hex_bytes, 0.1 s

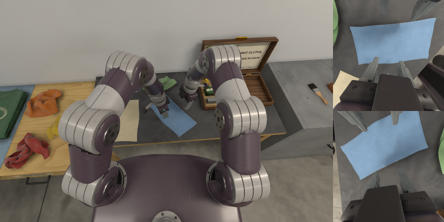R 101 760 484, -13 99 -6, -43 -1 90, 54. L -17 760 430, 14 99 8, 43 1 -90, 56. Base. Head 0 60. Camera 830, 0 87 49, 100 0 0

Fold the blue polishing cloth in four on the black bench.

84182E82581681572F61E81083582182080D71B687800800800800800
